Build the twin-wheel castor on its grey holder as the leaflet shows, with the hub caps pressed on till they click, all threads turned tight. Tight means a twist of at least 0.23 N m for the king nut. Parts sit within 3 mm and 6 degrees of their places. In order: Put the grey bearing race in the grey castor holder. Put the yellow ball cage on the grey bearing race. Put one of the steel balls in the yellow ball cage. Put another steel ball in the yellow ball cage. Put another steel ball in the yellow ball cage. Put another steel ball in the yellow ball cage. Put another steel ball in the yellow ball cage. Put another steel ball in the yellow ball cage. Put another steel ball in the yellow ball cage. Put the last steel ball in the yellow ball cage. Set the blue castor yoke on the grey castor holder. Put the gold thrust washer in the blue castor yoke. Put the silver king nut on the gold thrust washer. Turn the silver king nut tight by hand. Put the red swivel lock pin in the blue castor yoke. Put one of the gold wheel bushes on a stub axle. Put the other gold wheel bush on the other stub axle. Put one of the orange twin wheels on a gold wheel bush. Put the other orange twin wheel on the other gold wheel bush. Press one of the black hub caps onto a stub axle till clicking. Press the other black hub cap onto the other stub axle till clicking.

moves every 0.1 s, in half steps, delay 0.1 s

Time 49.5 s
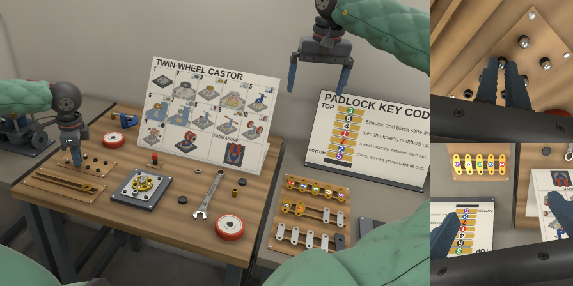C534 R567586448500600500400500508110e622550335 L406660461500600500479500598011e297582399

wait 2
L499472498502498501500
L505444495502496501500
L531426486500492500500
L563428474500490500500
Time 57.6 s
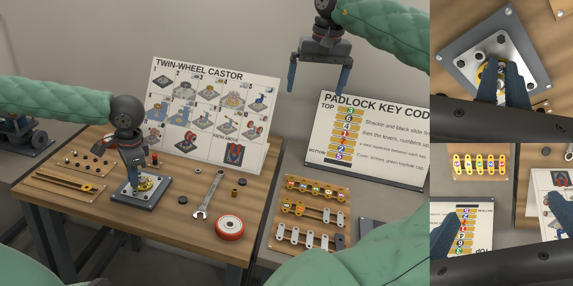C534 R567586448500600500400500508110e621549335 L453654434500600500454500589011e329580418

hold
hold
hold
hold
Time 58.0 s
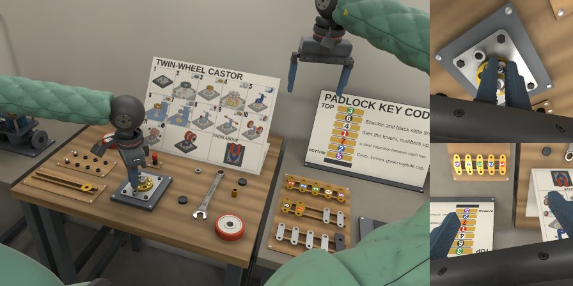C534 R567586448500600500400500508110e621549335 L453654434500600500454500589011e329580418

hold
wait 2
L497496497500500500505
hold
hold
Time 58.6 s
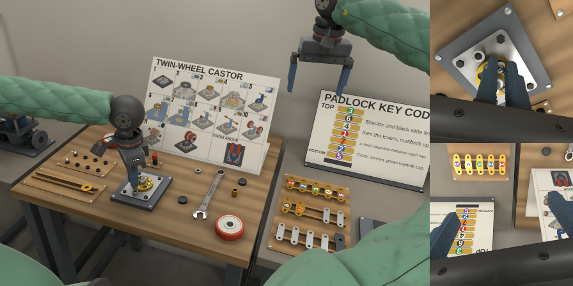C534 R567586448500600500400500508110e621549335 L453654434500600500454500589011e329580418

L499498498
L494484500500498500500
L486460504500496500500
L460454518500486500500
